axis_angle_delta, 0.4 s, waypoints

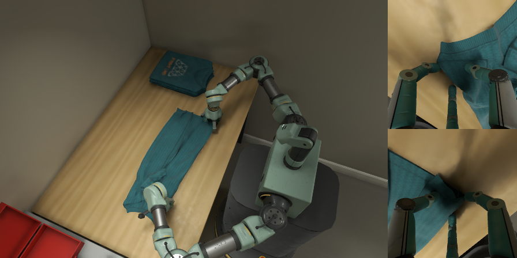R 430 -272 22, -1 0 -100, -100 4 1, 56, tips 0 -36 146, 31 18 147, -31 18 147. L 484 277 24, 0 0 -100, 100 -4 0, 56, tips 0 36 147, 31 -18 146, -31 -18 146. Base. Camera 184 553 1297, 22 -50 -84, -93 -37 -3

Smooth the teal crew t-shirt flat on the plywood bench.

right position: 0.0 -0.1 -0.6; thumb: 0.0 0.0 0.0; index: 0.0 0.1 0.0; middle: 0.0 0.1 0.0
left position: 0.0 0.0 -0.7; gripper: 5.6; thumb: 0.0 0.0 -0.1; index: 0.0 0.0 0.0; middle: 0.0 0.0 0.0
base: 0.0 0.0 0.0
